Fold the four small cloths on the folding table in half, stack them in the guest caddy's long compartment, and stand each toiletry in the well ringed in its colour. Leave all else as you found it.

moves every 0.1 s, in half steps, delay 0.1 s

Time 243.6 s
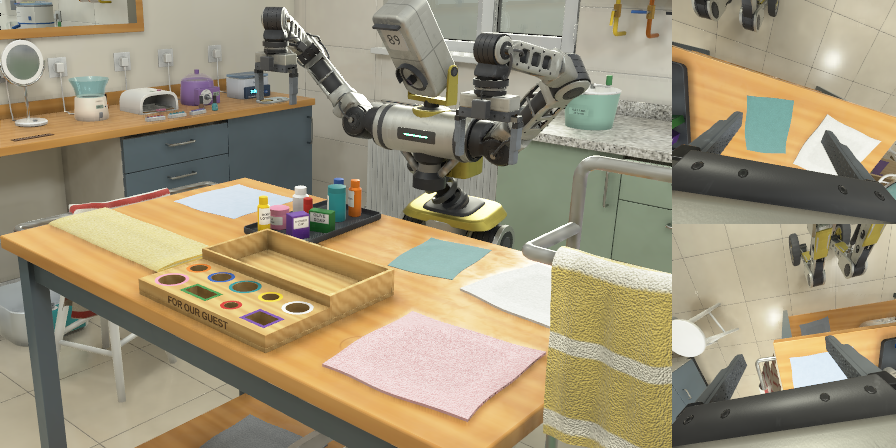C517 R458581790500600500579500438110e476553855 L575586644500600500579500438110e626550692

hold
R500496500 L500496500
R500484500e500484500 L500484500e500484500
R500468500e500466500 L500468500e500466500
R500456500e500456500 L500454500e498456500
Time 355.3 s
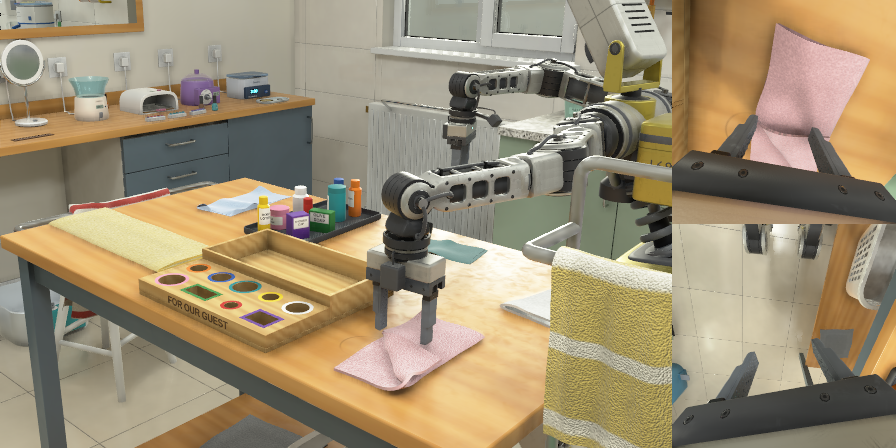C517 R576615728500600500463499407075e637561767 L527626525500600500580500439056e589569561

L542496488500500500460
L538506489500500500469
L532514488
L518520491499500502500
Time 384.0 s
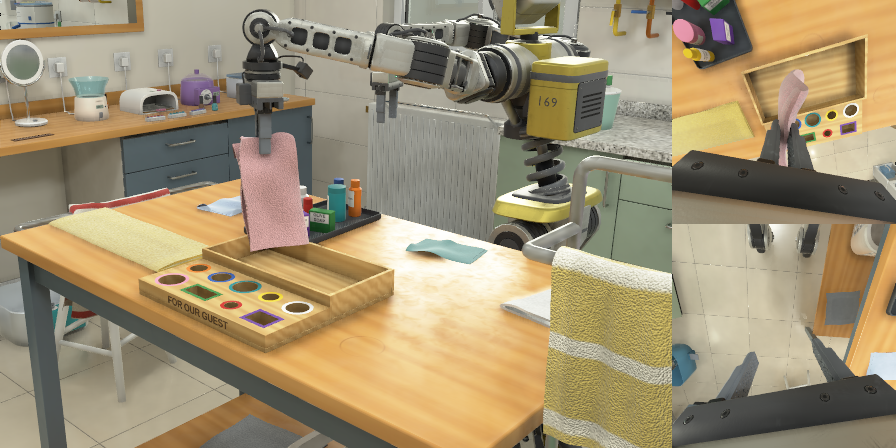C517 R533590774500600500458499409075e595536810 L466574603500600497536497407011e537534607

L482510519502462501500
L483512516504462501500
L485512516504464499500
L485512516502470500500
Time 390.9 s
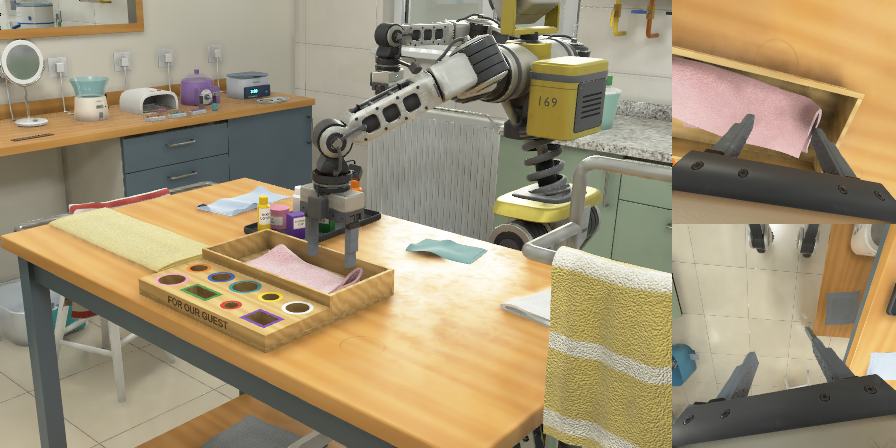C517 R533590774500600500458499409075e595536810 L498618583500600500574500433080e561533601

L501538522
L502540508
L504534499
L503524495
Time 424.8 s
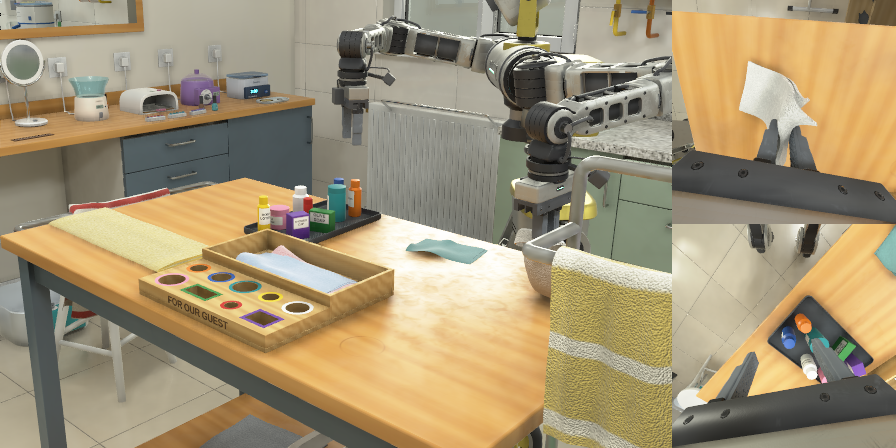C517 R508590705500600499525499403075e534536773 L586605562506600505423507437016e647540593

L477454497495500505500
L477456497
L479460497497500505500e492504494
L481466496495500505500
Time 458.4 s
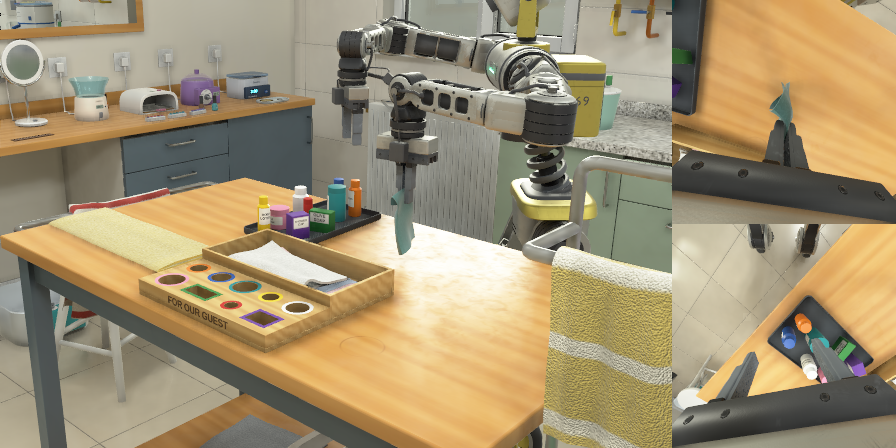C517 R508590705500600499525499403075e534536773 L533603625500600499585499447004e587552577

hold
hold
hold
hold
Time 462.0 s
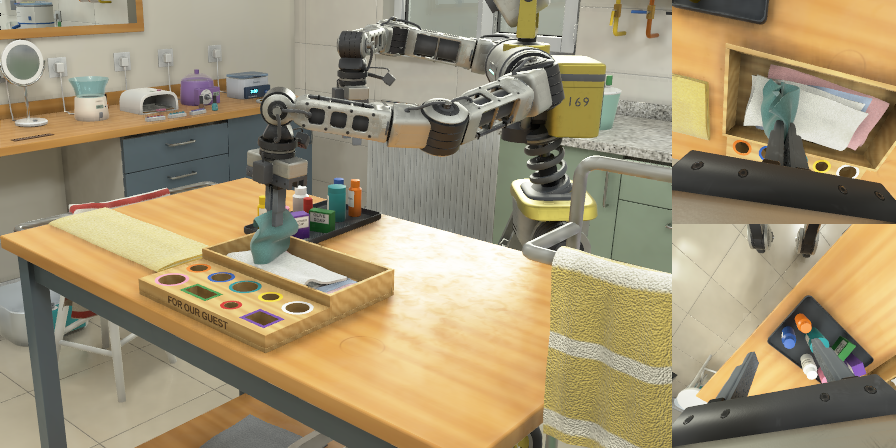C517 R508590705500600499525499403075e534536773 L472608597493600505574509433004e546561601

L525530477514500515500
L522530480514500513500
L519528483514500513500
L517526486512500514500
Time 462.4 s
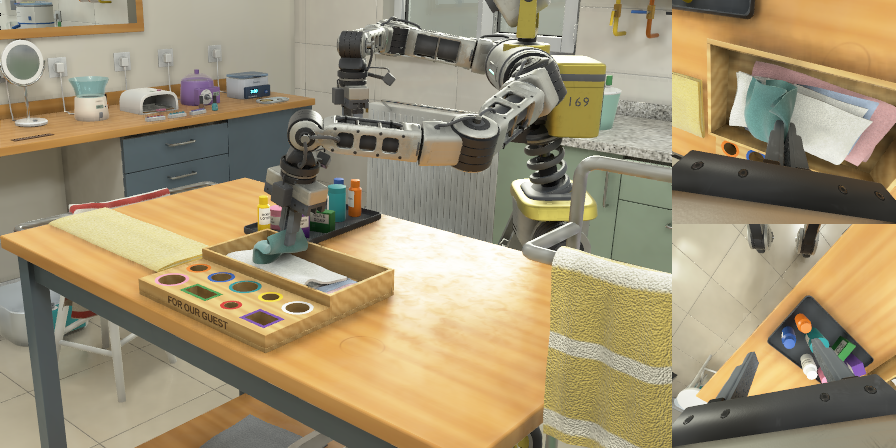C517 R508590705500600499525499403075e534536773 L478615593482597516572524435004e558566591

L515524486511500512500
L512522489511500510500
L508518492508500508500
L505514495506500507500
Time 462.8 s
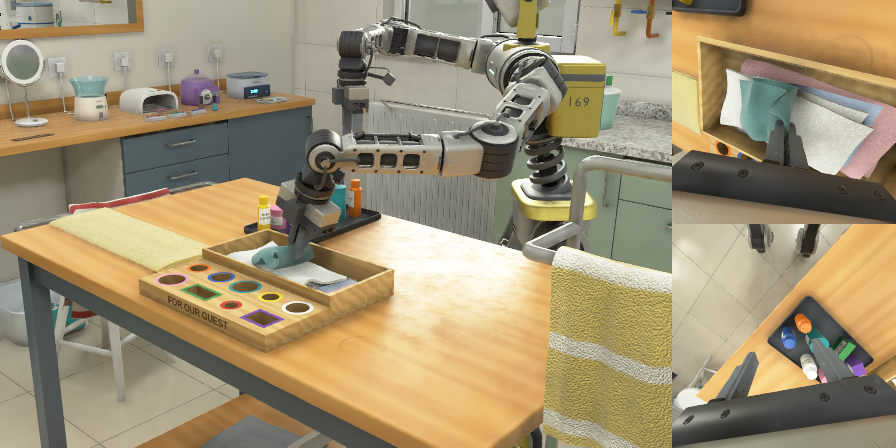C517 R508590705500600499525499403075e534536773 L481620590474594524569535437004e566568587

L503508497503500505500
hold
hold
hold
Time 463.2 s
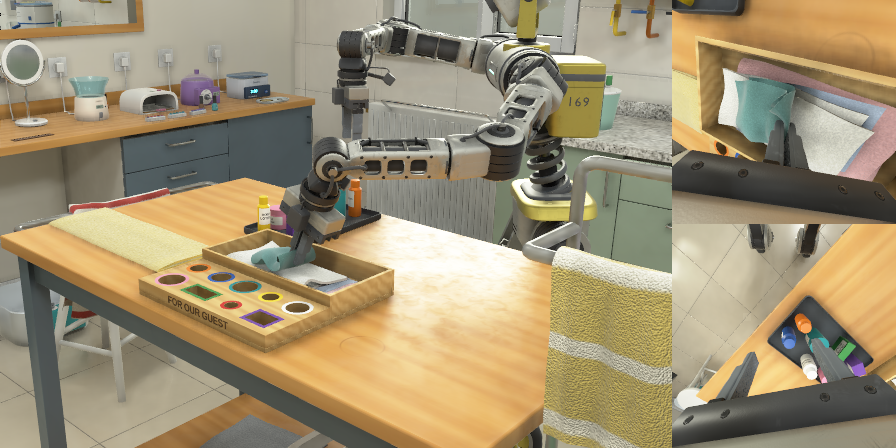C517 R508590705500600499525499403075e534536773 L481621589471592526568539438004e569569586

L504500493
L508500484
L511500479
L512500481
L508500490
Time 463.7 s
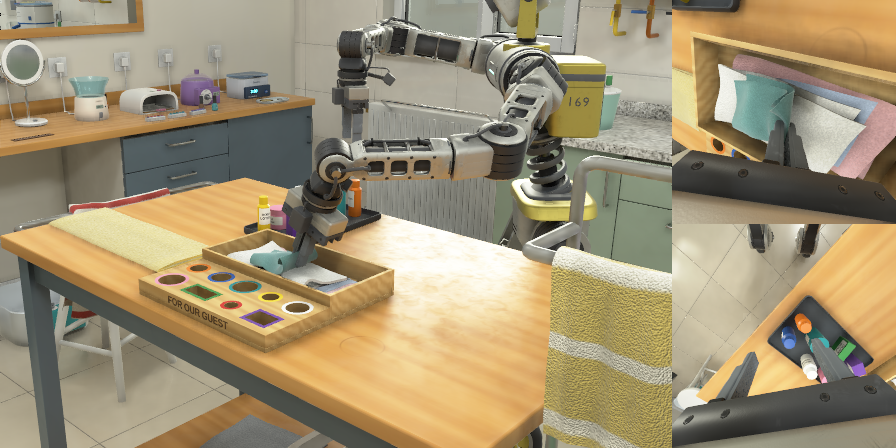C517 R508590705500600499525499403075e534536773 L483621586471592525568539438004e570568585

L503500497
hold
hold
L503500495
L508500490
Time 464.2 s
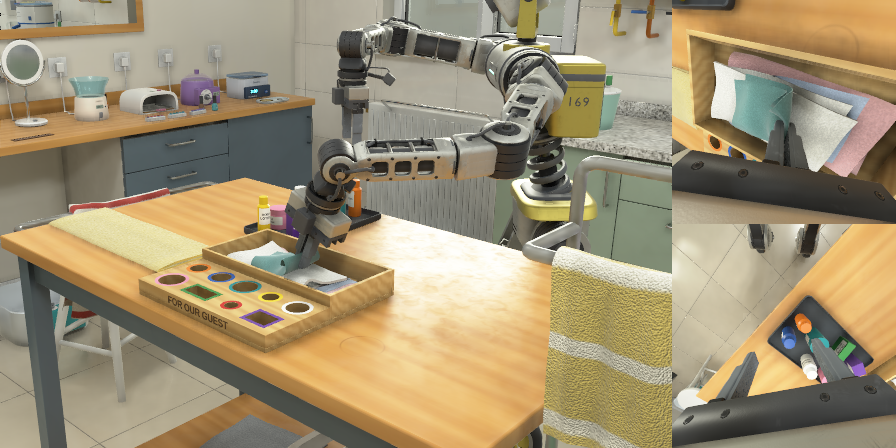C517 R508590705500600499525499403075e534536773 L484621585471592525568539438004e571568585

L509500487
L508500490
hold
hold
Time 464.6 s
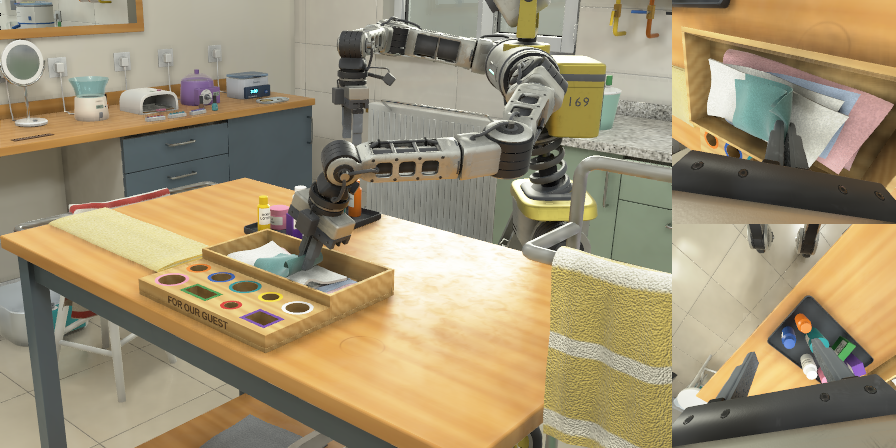C517 R508590705500600499525499403075e534536773 L485621583471592525568539438004e572567584

L500500500
hold
L500500500500500498516
L501502498492500492500
L505504497486500485523
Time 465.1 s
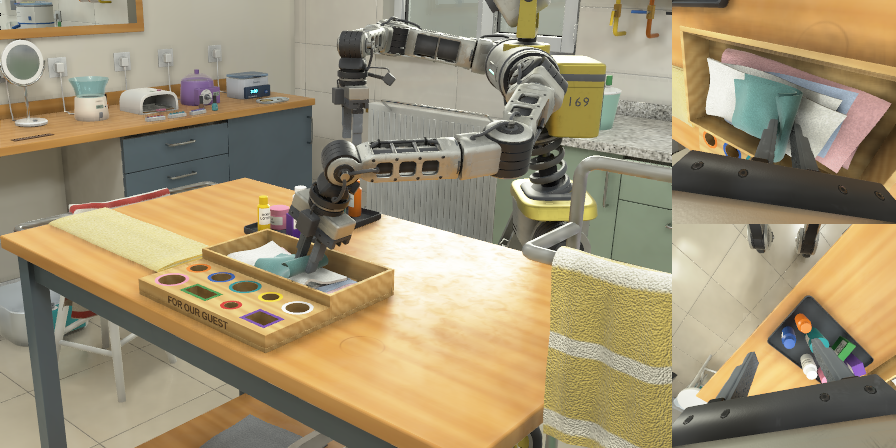C517 R508590705500600499525499403075e534536773 L486621582471592525569538438019e572567584

L511504493483500480500
L514502488480500476523
L513500486478500477500
L515498486480500478515
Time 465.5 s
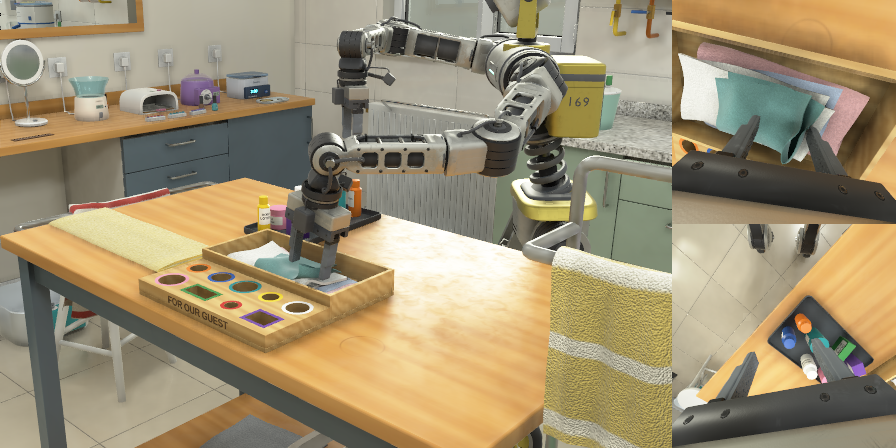C517 R508590705500600499525499403075e534536773 L488622580487599511573517434065e567567586

L515496486483500481500
L512496489488500486500
L505498495494500493500
hold
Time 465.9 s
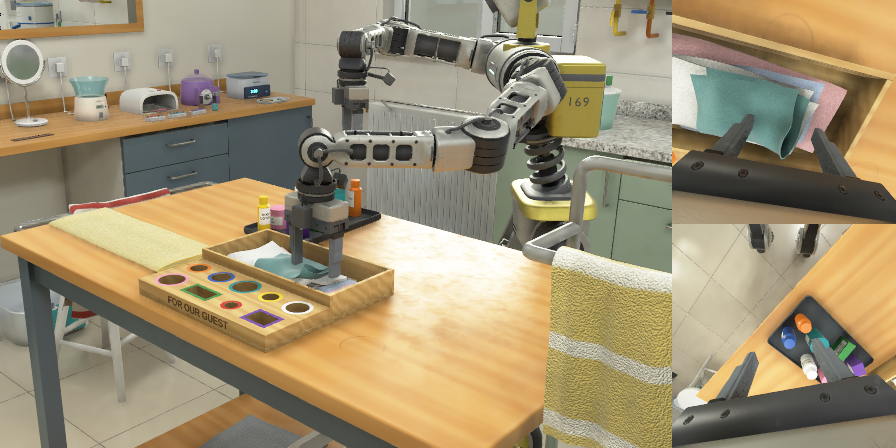C517 R508590705500600499525499403075e534536773 L491621578500600500574500433080e563566588

hold
L499484504
L496468509
L482464511
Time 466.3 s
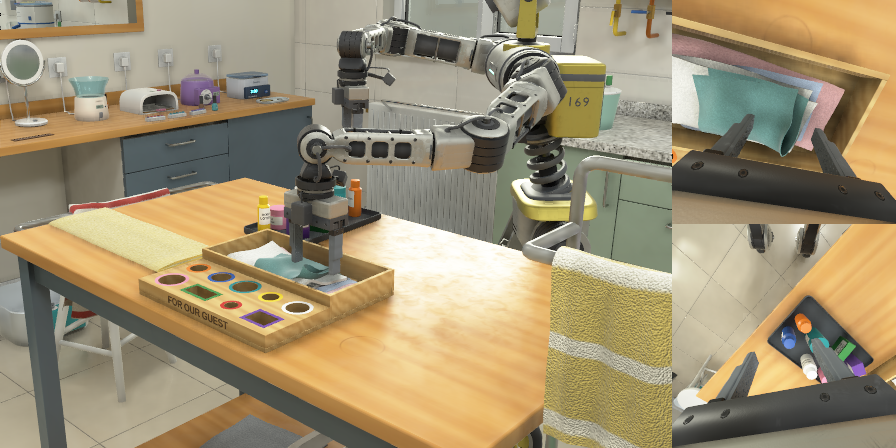C517 R508590705500600499525499403075e534536773 L491619578500600499574500433080e562566589

L464470513
L447486511
L440502506
L454518505
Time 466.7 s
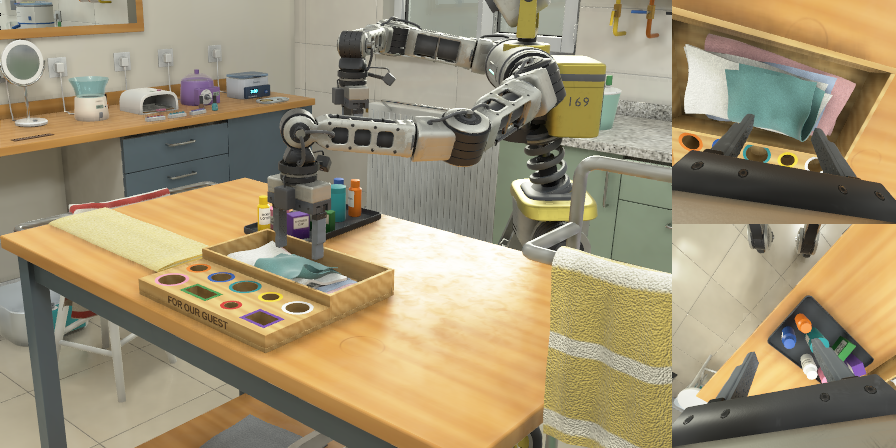C517 R508590705500600499525499403075e534536773 L482614581500600500574500433080e554564594

L476532502
L493536496
L502532493
L505526495
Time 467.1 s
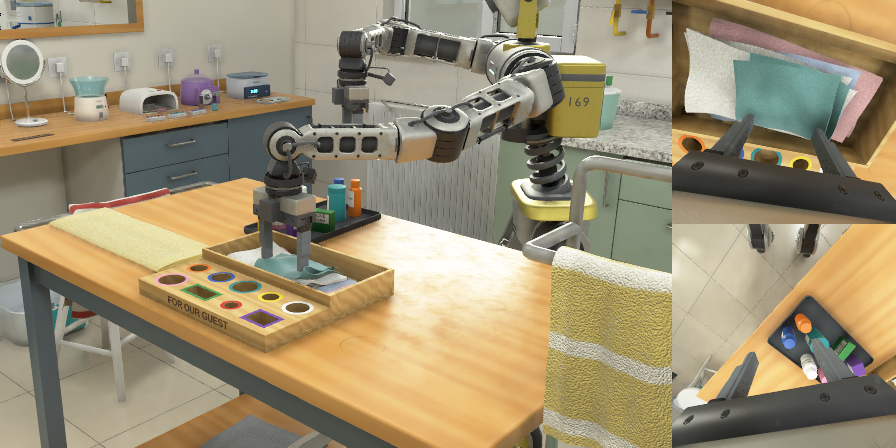C517 R508590705500600499525499403075e534536773 L477620581500600500574500433080e546564601

L505518495
hold
hold
L500490502
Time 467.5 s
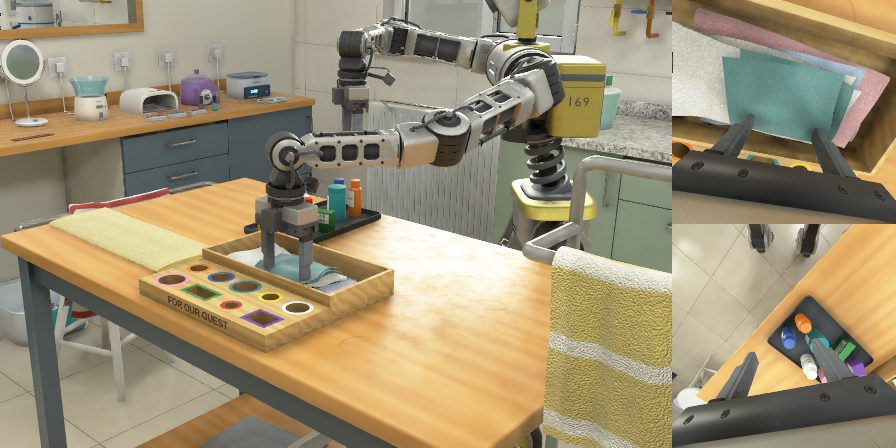C517 R508590705500600499525499403075e534536773 L478623580500600499574500433080e547566601

L503480503
L510472516
L520472532
L529482542e541502465
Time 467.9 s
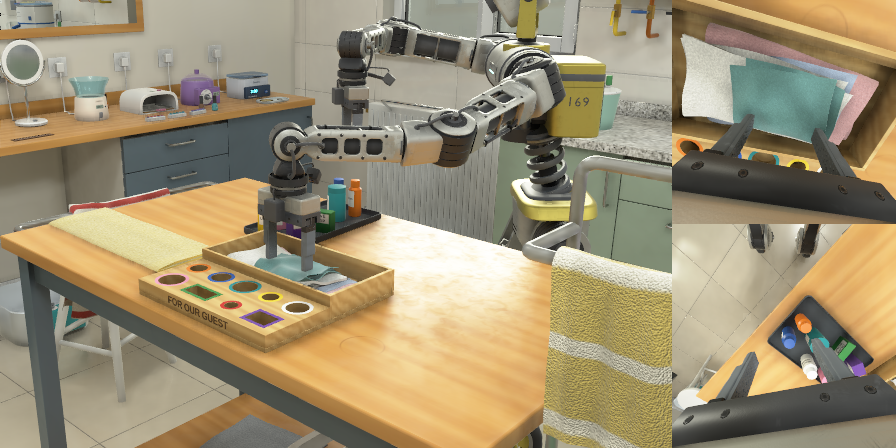C517 R508590705500600499525499403075e534536773 L479619581500600499574500433080e549566599

L531494544e538502470
L521500528
L507502511
hold
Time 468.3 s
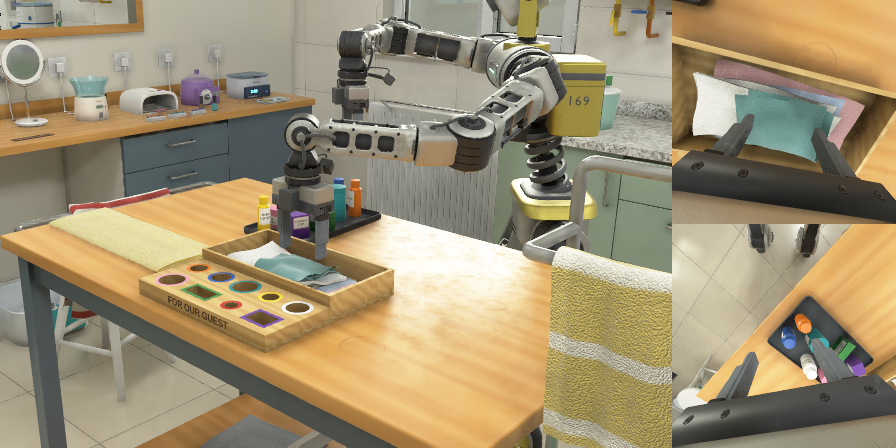C517 R508590705500600499525499403075e534536773 L485617590499600499574500433080e557566593

hold
hold
L505506511500512498496
L510512524497524497492
L513520528497526497500
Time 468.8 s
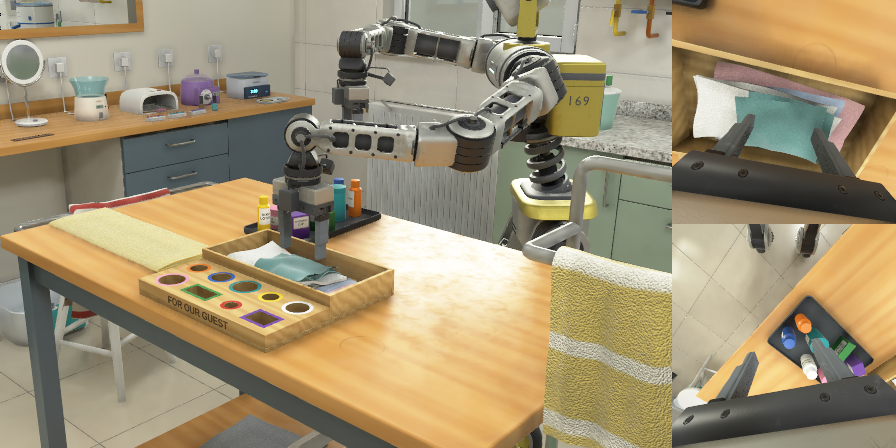C517 R508590705500600499525499403075e534536773 L485618591500600499572499430076e557567593

L511524526498522499500
L506526517498514499500
L501524506
L500520502
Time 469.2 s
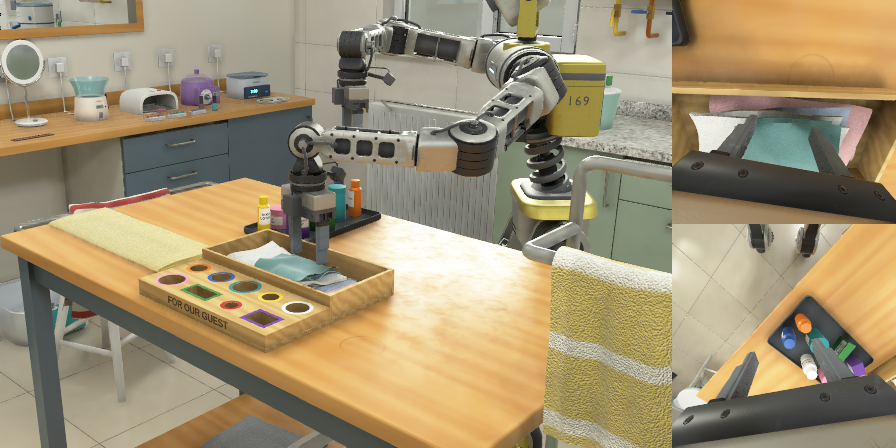C517 R508590705500600499525499403075e534536773 L487623596502600497559496420072e558569592

L500514500
hold
hold
L500504500
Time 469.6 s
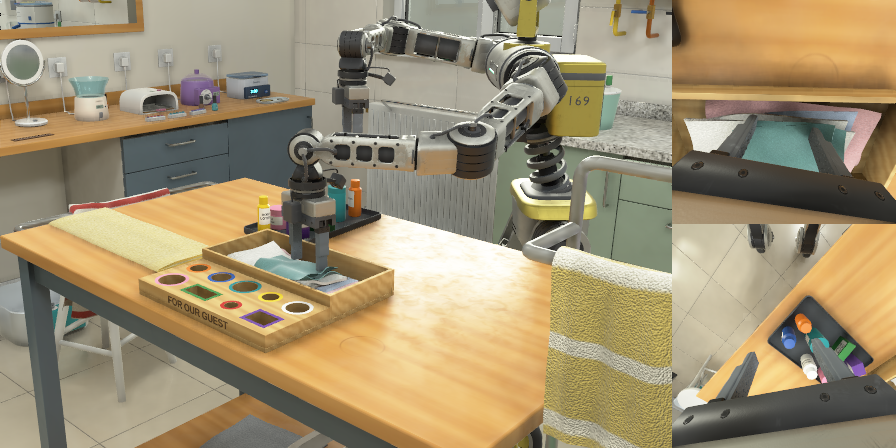C517 R508590705500600499525499403075e534536773 L487625596502600497559496419072e558570593

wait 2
L501504498502500500505
L503504495502500500510
L503504495
L503504495500500500506
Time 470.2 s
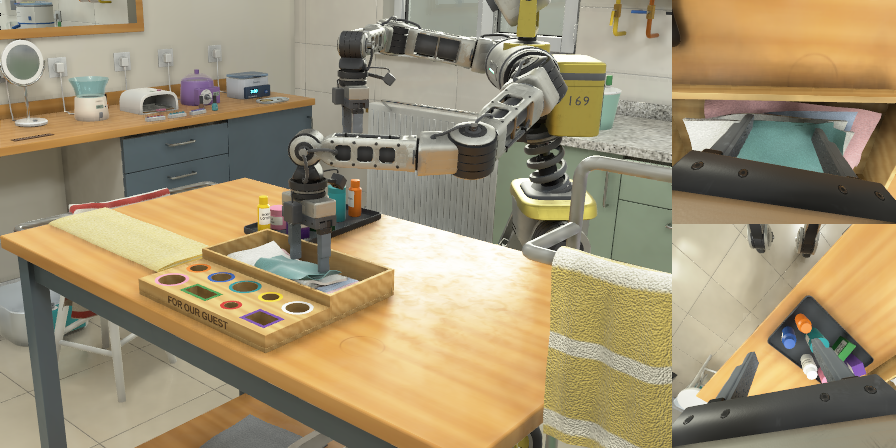C517 R508590705500600499525499403075e534536773 L488625596502600497559497419082e559570592

L504504493
L504504493500498500505
L504504493
L504504493500500500500
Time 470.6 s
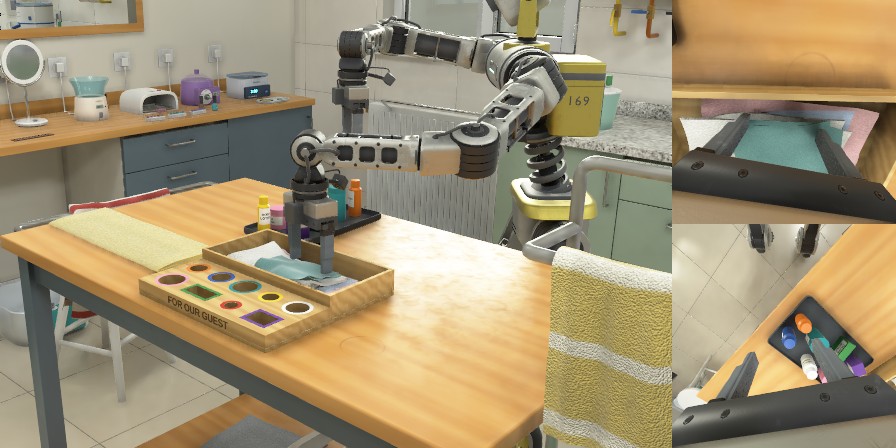C517 R508590705500600499525499403075e534536773 L488625595501600498559497419092e560570592

hold
hold
hold
L501498498
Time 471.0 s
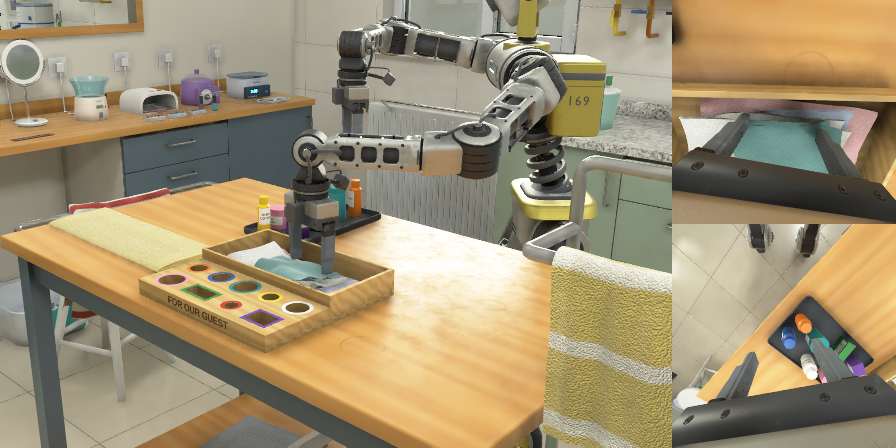C517 R508590705500600499525499403075e534536773 L488625594500600498559498419092e560570591

L501492498500500498495
L502488500
L499486502500500500490
L498490511500500500490
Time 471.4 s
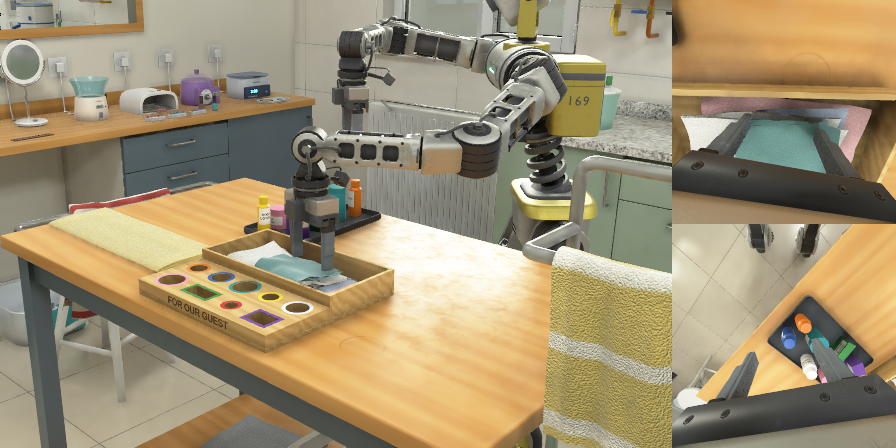C517 R508590705500600499525499403075e534536773 L489623594501600498559497419077e560569591

L500498516498500499493
L499508513498500499495
L499512504
L500514500
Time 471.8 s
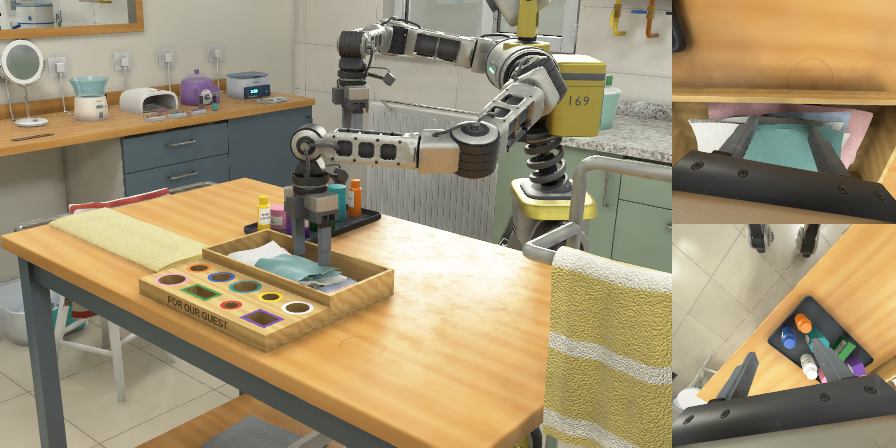C517 R508590705500600499525499403075e534536773 L488624597502600497559496419070e559569592

L500514500
hold
L500504500500500500507
L501502498
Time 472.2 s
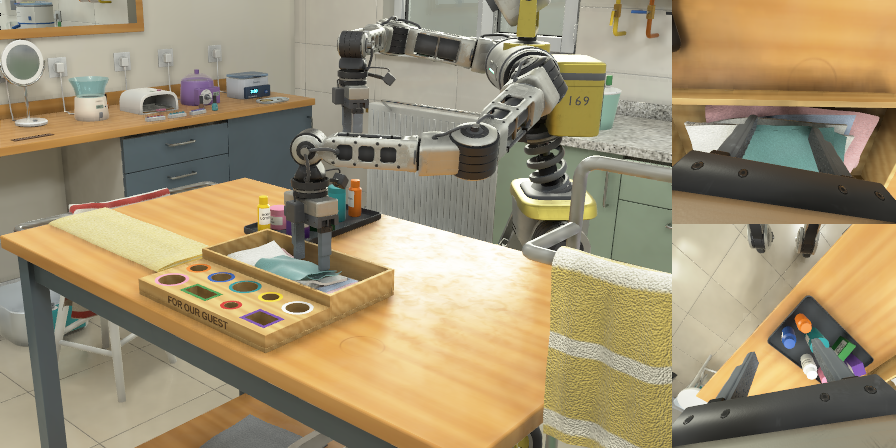C517 R508590705500600499525499403075e534536773 L488625597502600497559496419072e559570592

L503502495502500500505
L505502495
L505504495500498500505
L505504495
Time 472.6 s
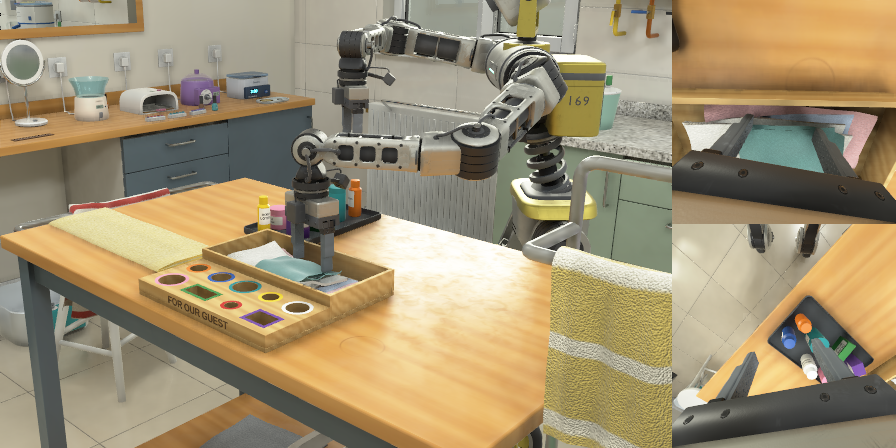C517 R508590705500600499525499403075e534536773 L489625596502600497559497419086e560570592

L503502495500500500505
L504502493
hold
L503502495
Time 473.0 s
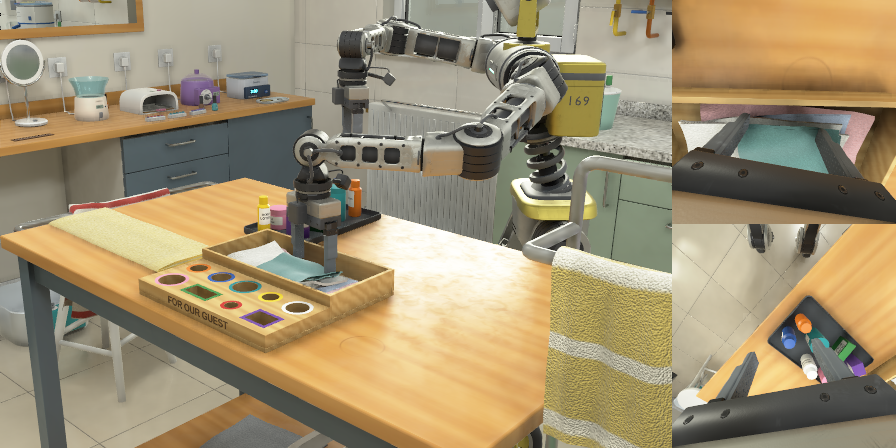C517 R508590705500600499525499403075e534536773 L490625596501600497559497419092e561570591

hold
hold
hold
L500498498
L500490498
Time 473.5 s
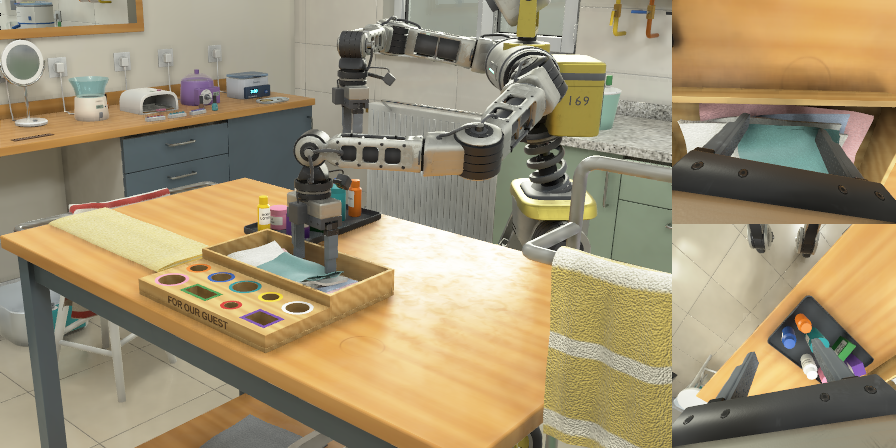C517 R508590705500600499525499403075e534536773 L490625595501600497559497419092e561570591

L500480500
L502472500
L502460500500504500500
L504452501502508500495
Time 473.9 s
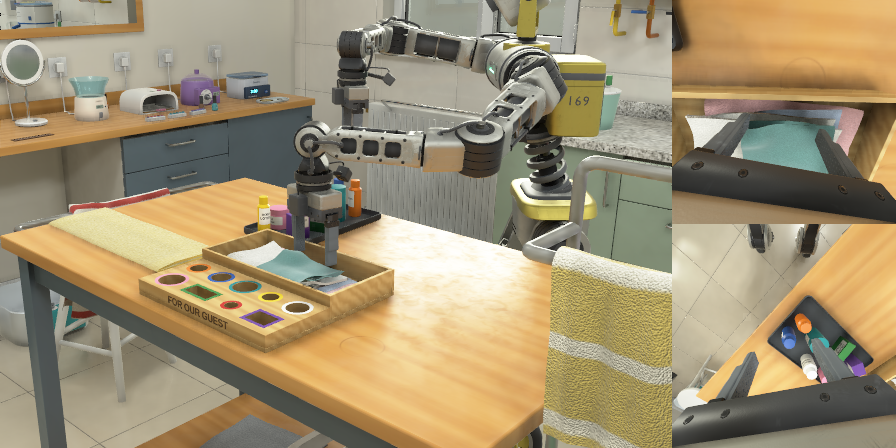C517 R508590705500600499525499403075e534536773 L490620595502600497559497419092e561568590

L512450499501516498500
L524452498501526494491
L536458497501532494500
L546466495501532494494
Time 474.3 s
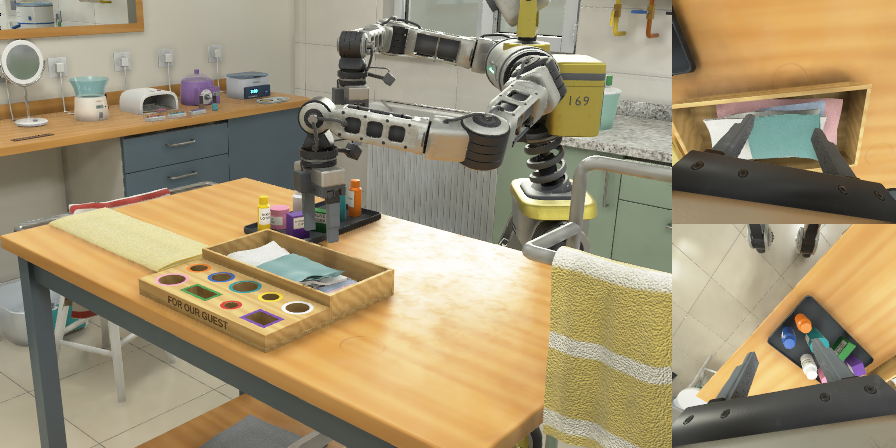C517 R508590705500600499525499403075e534536773 L494609595504600498546496411079e562565588

L552476494502530493500
L554484495502530493493
L554488495501530494500
L552492494501530494494
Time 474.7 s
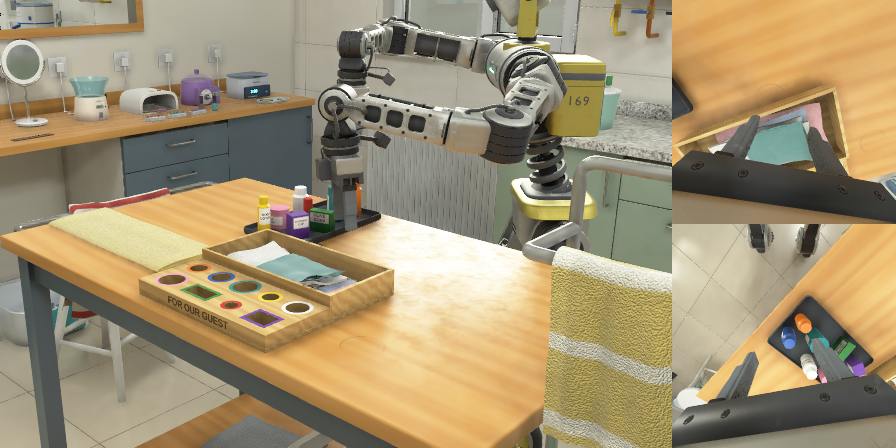C517 R508590705500600499525499403075e534536773 L506604593507600497523495403066e570561583

L546492495502530493500
L540494494502528493500
L524496496501518496500
hold
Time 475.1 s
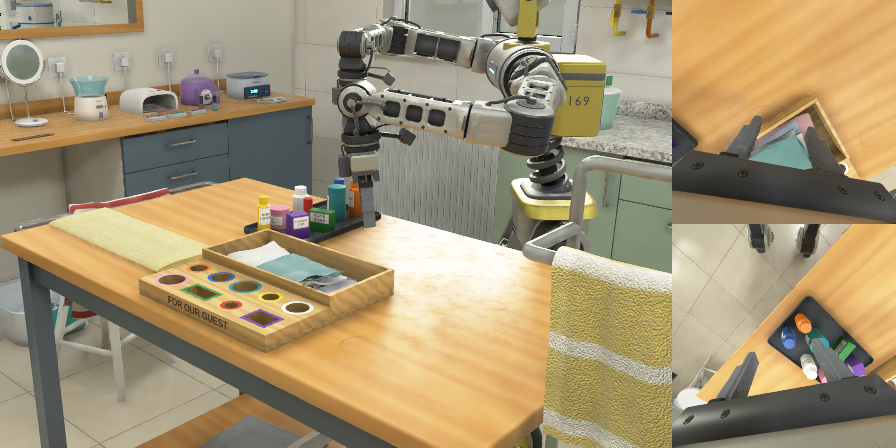C517 R508590705500600499525499403075e534536773 L515603592511599496501496400060e579557580

hold
L500500500
B500500499
B500500492
B500500480
